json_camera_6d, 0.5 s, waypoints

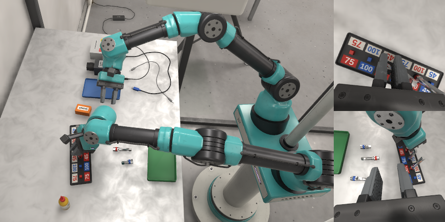R -225 -41 1126, -12 99 -6, -92 -13 -36, 30. L -339 149 1105, -62 63 47, -42 -77 48, 11. Camera 1092, 13 -58 -81
{"right": {"position": [-0.225, -0.041, 1.126], "rotation": [0.366, -0.010, -0.930, -0.923, -0.128, -0.362], "gripper": 0.030}, "left": {"position": [-0.339, 0.149, 1.105], "rotation": [-0.663, -0.102, -0.741, -0.416, -0.773, 0.479], "gripper": 0.011}}

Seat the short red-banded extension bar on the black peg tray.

{"right": {"position": [-0.225, -0.041, 1.126], "rotation": [0.367, -0.010, -0.930, -0.923, -0.126, -0.363], "gripper": 0.030}, "left": {"position": [-0.340, 0.152, 1.109], "rotation": [-0.662, -0.101, -0.743, -0.418, -0.772, 0.478], "gripper": 0.000}}
